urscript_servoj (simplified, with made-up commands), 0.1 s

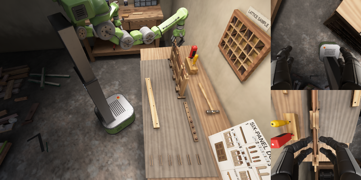R joints 10 44 27 39 125 142 -31, 662 -300 279, 0 0 -100, -82 57 0, 18, tips 18 -17 147, 18 17 146, -18 18 147, -18 -18 147. L joints 19 -33 88 58 61 -149 132, 426 315 230, 0 0 -100, 0 -100 0, 126, tips 18 74 147, 18 -74 147, -18 -74 147, -18 74 147. Torso joints 817. Base. Camera -202 -970 989, 31 54 -78, 81 -58 -8
right: servoj([0.1761, 0.7674, 0.4758, 0.6780, 2.1805, 2.4707, -0.5360])
right: rq_move(218)
right: set_thumb([0.018, -0.017, 0.147])
right: set_index([0.018, 0.017, 0.146])
right: set_middle([-0.018, 0.018, 0.147])
right: set_ring([-0.018, -0.018, 0.147])
left: servoj([0.3286, -0.5752, 1.5398, 1.0120, 1.0654, -2.6022, 2.3073])
left: rq_move(0)
left: set_thumb([0.018, 0.074, 0.147])
left: set_index([0.018, -0.074, 0.147])
left: set_middle([-0.018, -0.074, 0.147])
left: set_ring([-0.018, 0.074, 0.147])
set_torso([0.817])
set_base([0.000, 0.000, 0.0000])

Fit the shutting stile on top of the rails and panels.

right: servoj([0.2494, 0.5925, 0.7228, 0.6997, 2.0871, 2.6536, -0.7153])
right: rq_move(179)
right: set_thumb([0.018, -0.029, 0.147])
right: set_index([0.018, 0.029, 0.146])
right: set_middle([-0.018, 0.029, 0.147])
right: set_ring([-0.018, -0.028, 0.147])
left: servoj([0.3278, -0.5802, 1.5427, 1.0155, 1.0657, -2.6030, 2.3086])
